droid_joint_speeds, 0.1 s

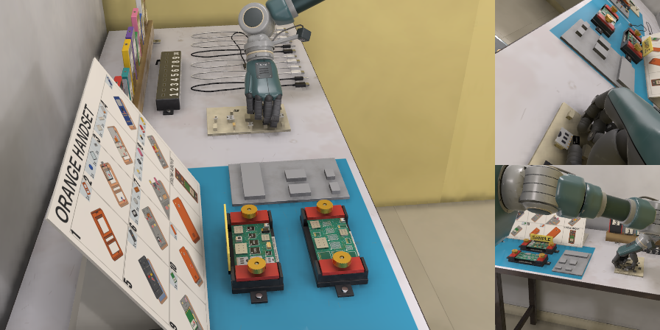R joints 59 61 -84 60 128 -72 -109, 490 -376 2, 1 3 -100, -3 100 3, 7, tips 18 31 106, 18 63 108, 6 44 74, -10 40 66, -22 39 59. Torso joints 706. Base. Camera 631 740 616, -7 -84 -54, -100 9 -2

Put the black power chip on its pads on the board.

[0.00, 0.00, 0.00, 0.00, 0.00, 0.00, 0.00, 0.92, 0.000, 0.000, 0.000, 0.000, 0.000, 0.000, 0.000, 0.000, 0.000, 0.000, 0.000, 0.000, 0.000, 0.000, 0.000, 0.000, 0.000, 0.000, 0.00]
